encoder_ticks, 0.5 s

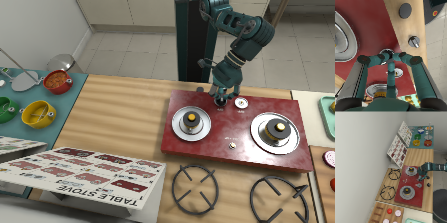R joints -13 3 108 -39 -99 -111, 416 10 95, 1 2 -100, -41 91 1, 12, tips 0 -14 151, 11 6 152, -14 8 152. Torso joints 829. Base. Camera 788 -173 654, -50 -4 -87, 7 99 -8
1900,2088,3272,1607,925,783,12,0,-14,151,11,6,152,-14,8,152,829,0,0,2048

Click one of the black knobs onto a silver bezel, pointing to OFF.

1900,2090,3278,1606,920,778,17,0,-18,152,15,9,151,-16,9,151,829,0,0,2048
